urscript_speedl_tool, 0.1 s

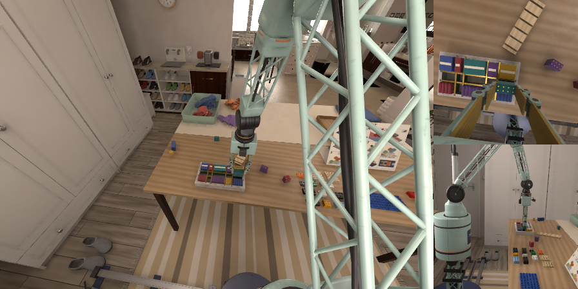R 127 673 527, 0 100 0, 99 0 -13, 57. Base. Camera 783, 0 67 74, 100 0 0

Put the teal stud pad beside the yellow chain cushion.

speedl(in_tool([0.001, -0.001, 0.060, 0.00, 0.00, 0.00]), a=5)
rq_move(186)
set_base([0.000, 0.000, 0.00])
